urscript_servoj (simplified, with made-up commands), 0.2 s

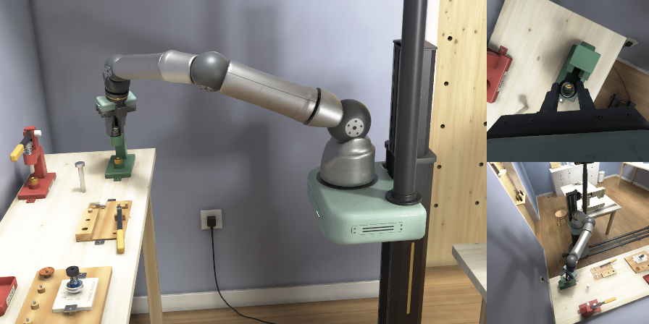R joints -3 64 -62 62 49 61 13, 688 -332 142, 17 -30 -94, -87 -49 0, 30. Torso joints 508. Base. Camera 434 1587 794, -7 -92 -38, -100 9 -4
servoj([-0.0554, 1.1194, -1.0880, 1.0775, 0.8630, 1.0622, 0.2343])
rq_move(186)
set_torso([0.508])
set_base([0.000, 0.000, 0.0000])

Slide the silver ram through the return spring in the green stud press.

servoj([-0.0584, 1.1149, -1.0892, 1.0822, 0.8612, 1.0627, 0.2333])
rq_move(170)
